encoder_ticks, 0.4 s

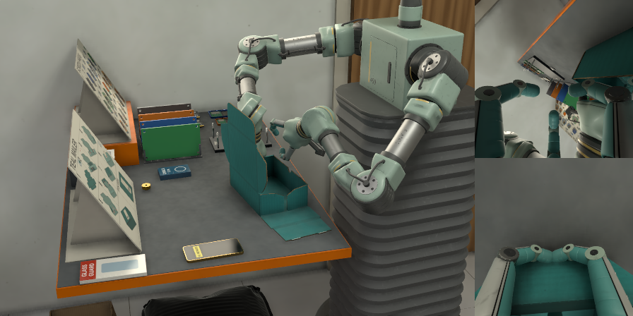R joints 86 21 -113 96 -125 92 77, 467 -129 4, -3 -19 -98, -90 43 -6, 6, tips 0 -9 129, 6 0 129, -13 11 131. L joints 43 22 -65 127 -152 70 142, 363 -120 122, 15 -82 -55, 35 56 -75, 48, tips 0 32 133, 28 -16 133, -27 -16 132. Torso joints 420. Base. Camera 993 1624 887, -24 -88 -40, -96 28 -3
3022,2289,757,3143,620,3091,2919,6,0,-9,129,6,0,129,-13,11,131,2536,2304,1304,3495,323,2839,3665,48,0,32,133,28,-16,133,-27,-16,132,420,0,0,2048

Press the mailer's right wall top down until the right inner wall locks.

3014,2275,744,3131,611,3095,2922,5,0,6,119,-12,-7,110,11,-6,109,2690,2237,1113,3424,249,2810,3444,48,0,32,133,27,-16,132,-27,-16,132,420,0,0,2048
